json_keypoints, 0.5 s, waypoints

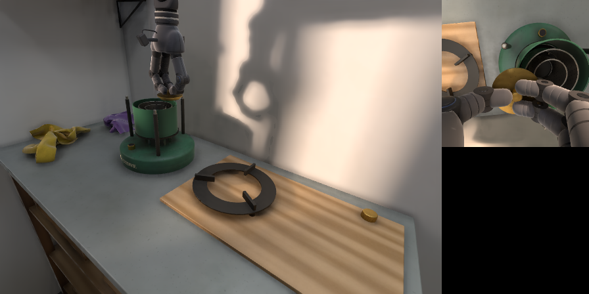R 727 153 1075, 0 0 -100, 20 98 0, 1, tips 0 -16 158, 15 9 160, -15 7 159. Camera 266 -331 1239, 75 48 -45, 56 -82 6
{"arm": {"points": [727.5, 153.4, 1195.4, 725.2, 142.6, 1075.5, 729.4, 163.3, 1075.4], "thumb": [0.0, -15.6, 158.0], "index": [15.2, 9.0, 159.6], "middle": [-15.2, 7.1, 159.3]}}

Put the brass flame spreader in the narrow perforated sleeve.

{"arm": {"points": [727.6, 219.7, 1193.7, 725.0, 210.9, 1073.6, 728.8, 230.7, 1073.7], "thumb": [0.0, -14.2, 156.8], "index": [15.2, 6.8, 158.0], "middle": [-15.2, 5.5, 158.2]}}
